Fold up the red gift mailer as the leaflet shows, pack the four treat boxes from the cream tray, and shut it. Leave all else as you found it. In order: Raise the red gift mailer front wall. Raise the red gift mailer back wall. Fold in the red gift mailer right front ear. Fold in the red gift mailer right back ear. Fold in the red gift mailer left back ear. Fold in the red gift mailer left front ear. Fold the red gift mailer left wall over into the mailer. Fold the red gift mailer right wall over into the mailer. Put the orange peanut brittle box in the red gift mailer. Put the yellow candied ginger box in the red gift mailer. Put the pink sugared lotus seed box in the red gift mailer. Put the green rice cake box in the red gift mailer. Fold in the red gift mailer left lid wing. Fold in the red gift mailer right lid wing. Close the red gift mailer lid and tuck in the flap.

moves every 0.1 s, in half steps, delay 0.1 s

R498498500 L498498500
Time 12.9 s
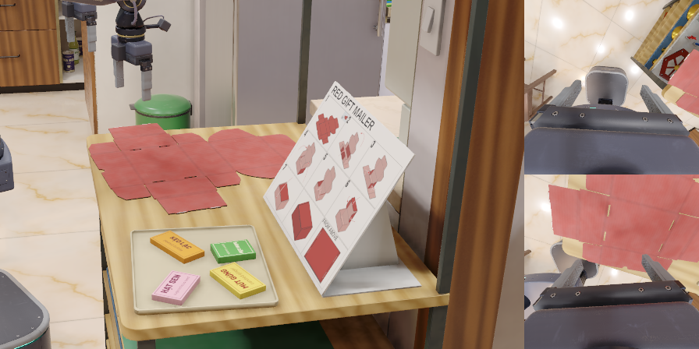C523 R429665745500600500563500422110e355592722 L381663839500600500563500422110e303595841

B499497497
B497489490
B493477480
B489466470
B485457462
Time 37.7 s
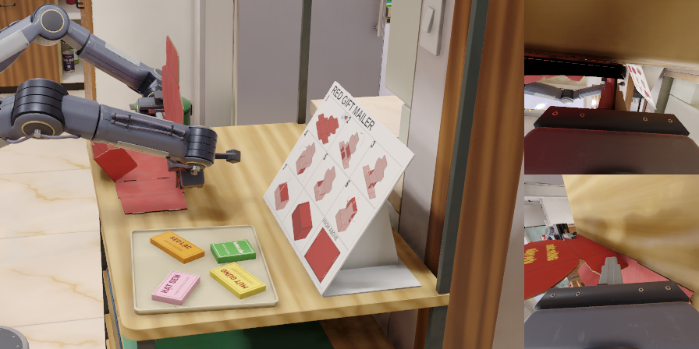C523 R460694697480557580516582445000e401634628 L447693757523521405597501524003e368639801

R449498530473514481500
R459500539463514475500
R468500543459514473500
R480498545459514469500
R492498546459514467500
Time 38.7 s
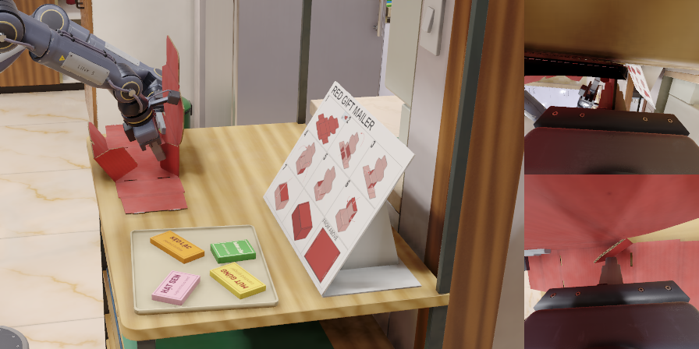C523 R450694718531588536526528408000e378602655 L448693757524521405597501525003e368639801

R506498504500500500500
R477498469510498508500
R456492442513496514540
R456458432496498502540
R462426441473502485540
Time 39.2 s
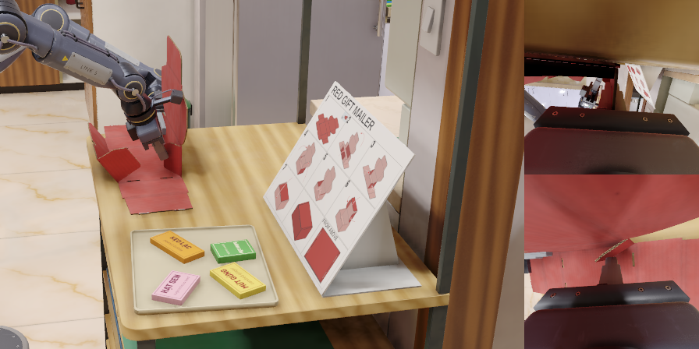C523 R449694716528588538525532409000e378602652 L448693757524521405597501525003e368639801

R456434456463504473540
R449464464467502471540
R461484475477502477527
R477490485487502486500
R490496494492500494500
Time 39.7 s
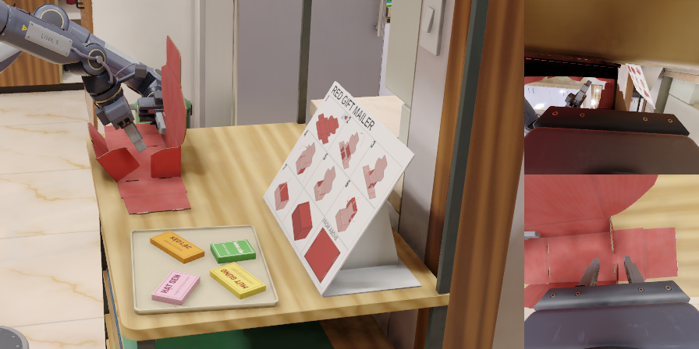C523 R438682704546587516527504404051e358591652 L447693757524521405597501525003e368639801

hold
R498498498500500500500
hold
R496504498
R492528498500502500500
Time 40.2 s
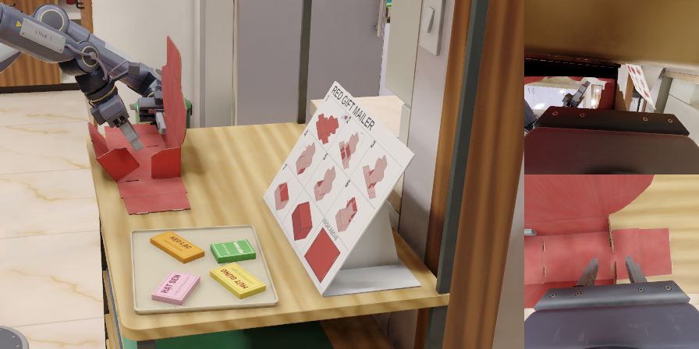C523 R437681704548586514527500404051e356590652 L448693757524521405597501525003e368639801

R488554498
R486566497
R486566497500502500500
R490558498
R496546500500500500490
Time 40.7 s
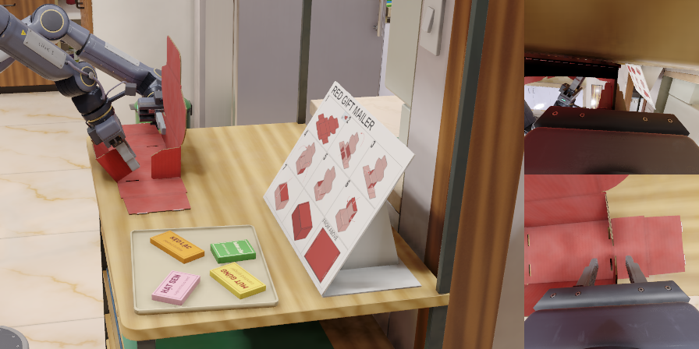C523 R434694703548587513526500403051e359592660 L448693757524521405597501525003e368639801

R500530500
R504516500500500500479
R512502502
R520498505
R528498507
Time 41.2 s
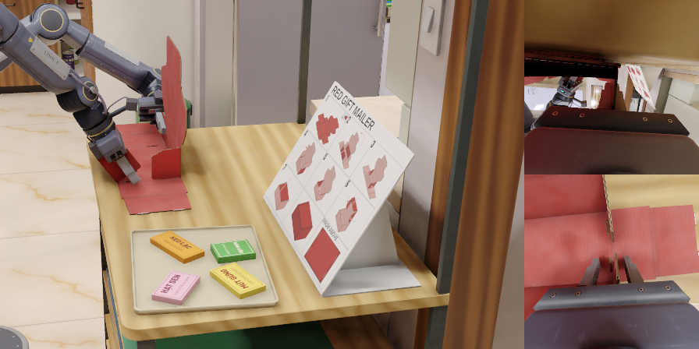C523 R435701704548587513526500403036e362594665 L448693757524522406597501525003e368639801

R530500507
R532502507
R532506507
R532508507
R528508507500500498486
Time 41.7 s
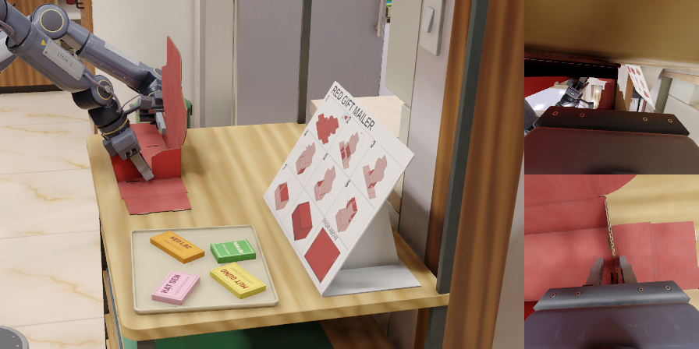C523 R443701706548587513526500403030e368596665 L448693757524522405597501525003e368639801

R516506503
R502502500500500498471
R494502496
R490504496
R490504494
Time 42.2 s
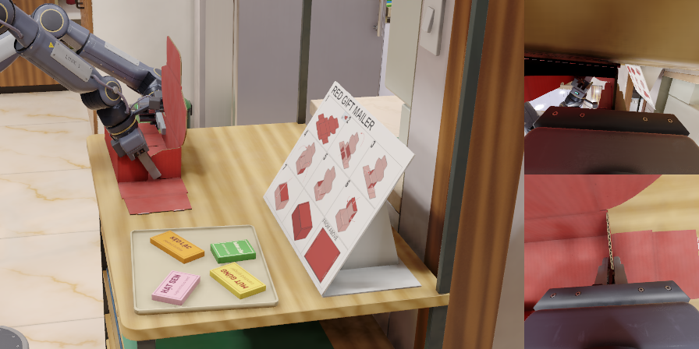C523 R446701707548587512526500403003e370598666 L448693757524522406597501525003e368639801

hold
hold
hold
L500498500498498498520
hold
hold
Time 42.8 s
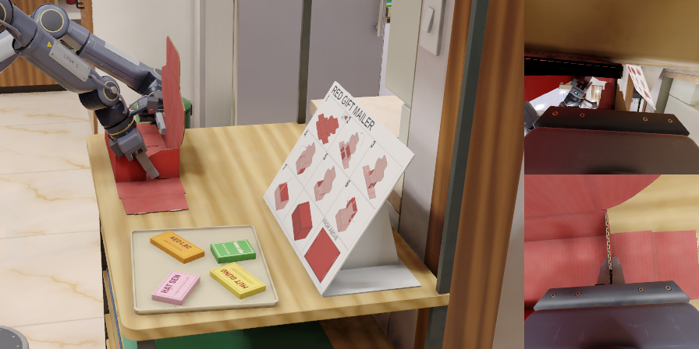C523 R446701706548587512525500403003e370597666 L447693757524522405597501525003e368639801

hold
hold
hold
L489490524
L477476569
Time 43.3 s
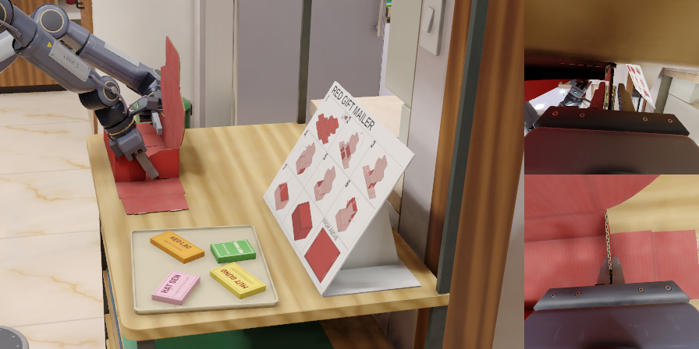C523 R445702706547587512526500403003e370597666 L447693757525521405597500525023e368639801

L470468601504502494500
L472470597508506486500
L481480569513512476500
R498504498 L493494540517520463500
L501502518522522455500
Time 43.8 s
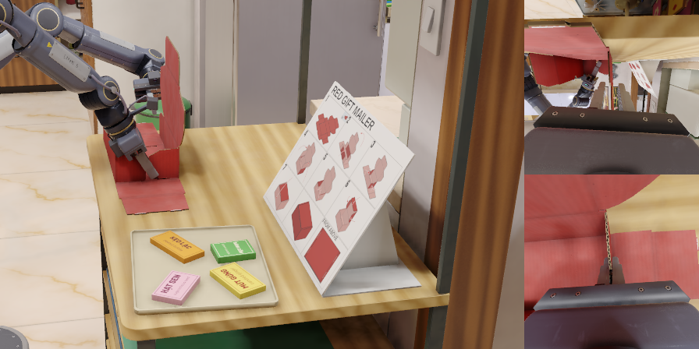C523 R445702706547587512526500403003e370597666 L442687779522524406597486519023e363640807

L506504508524522453500
L506506506526522453478
L506506504526524451500
L506506504524524453500
L506506504524522453500
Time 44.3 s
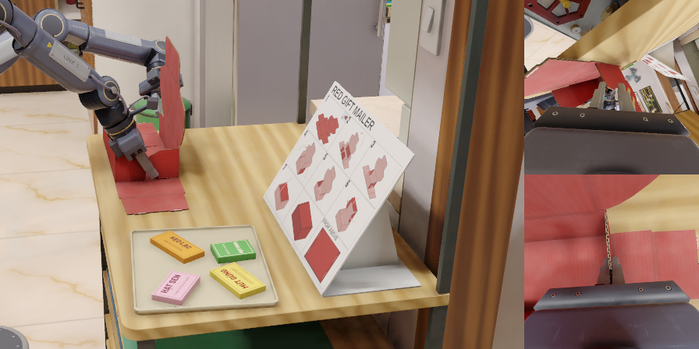C523 R445702707547587512526500403003e370597666 L444689782516537408582444491023e366643806

L506506504524522453500
L506506504524522453500
L506506504524522453500e504488488
L506506504526522453500
L506506500526522453500
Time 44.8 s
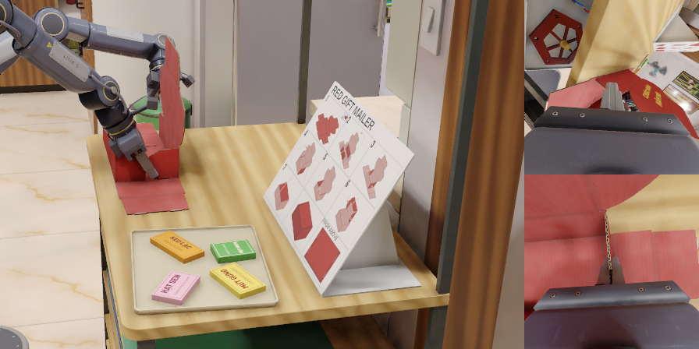C523 R445702707547587512526500403003e370597666 L446691784516549415547420463000e367642804

L506508496524522453500
L509508472519518461500
L510510438511510478500
L493508430504504492500
L459502459
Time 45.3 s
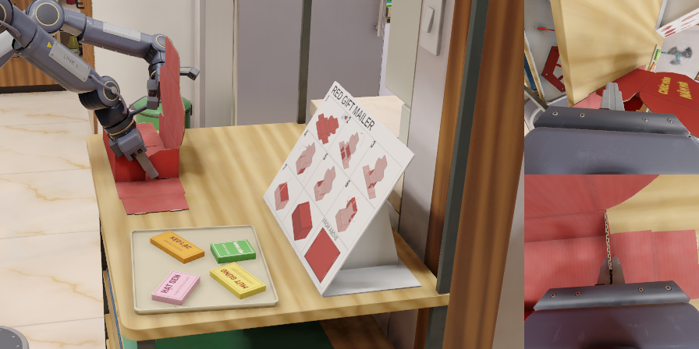C523 R445702707547587512526500403003e370598666 L448694775520557420514418445000e365635802

L441496476502496498500
L437498470502492496500
L448498456510490496500
L464498451526488499500
L478498445540486497500
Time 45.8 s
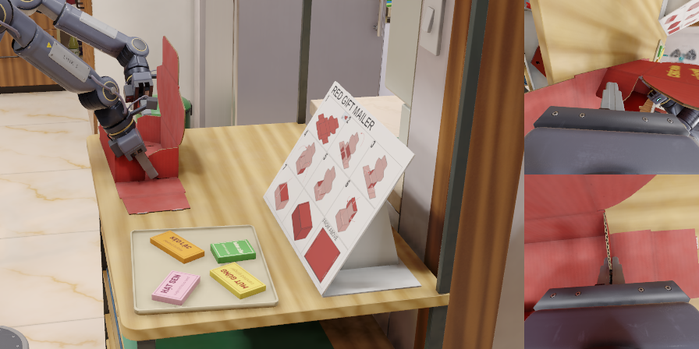C523 R445702707547587514527500404003e370598665 L435694766527561425515421441000e353621801

L490500448548486496500
L502500450550486496500
L512498452552486492500
L522498457550486490500
L529498461550488488500
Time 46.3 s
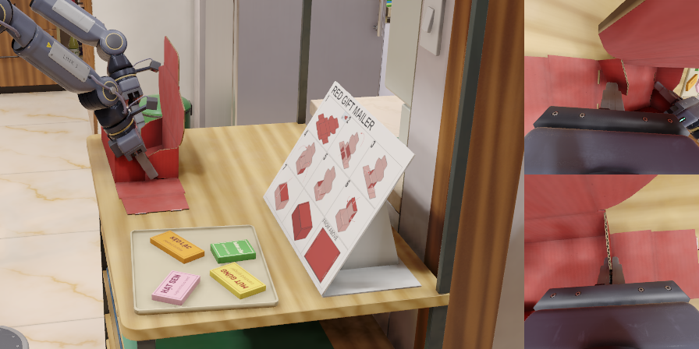C523 R445702706547587513526500403003e370597665 L435695754539584462522452415000e346603783

L541496465542492490500
L555496472526496493500
L551496484512498496500
L524498493
L486498507494500500500
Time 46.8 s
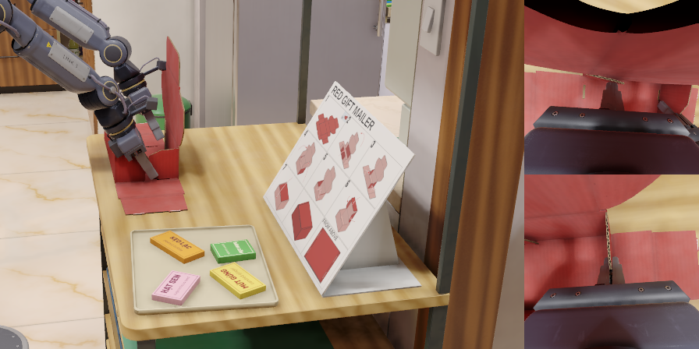C523 R445702706548587512525500403003e370597666 L446694747546588487524474407000e352600762

L447498522480502503500
L433500536466506509500
L449500540456510512500
L466500545454512512500
L472496555459514515500
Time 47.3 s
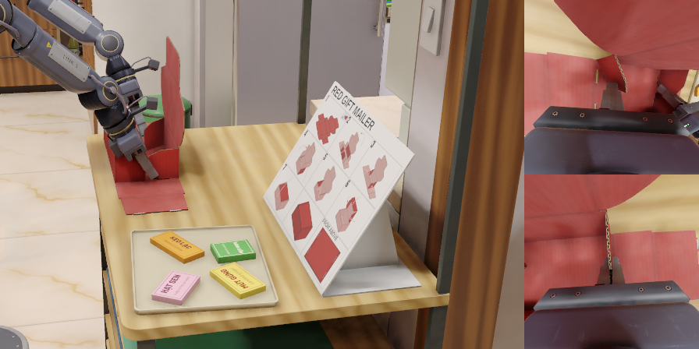C523 R445702706548587512525500403003e370598666 L434695754538584463522452415000e347601778

L468498567479516521500
L457502579511516528500
L439506576535512533500
L418508551547508530500
L399514522553504526500
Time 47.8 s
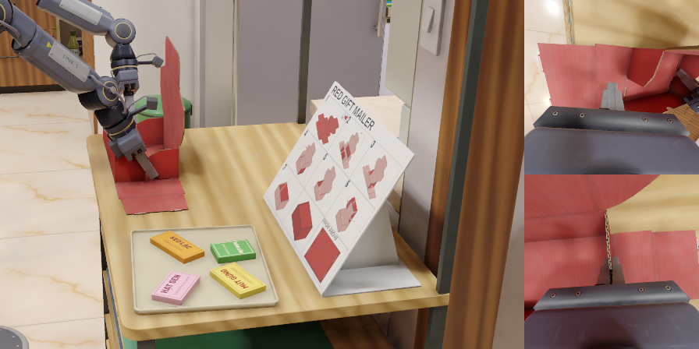C523 R445702706548587512526500403003e370597666 L423695772514591462524460412000e346605787

L384518496555502520500
L403522466548502514500
L450524434532500507500
L502520436516500505500
L539510477
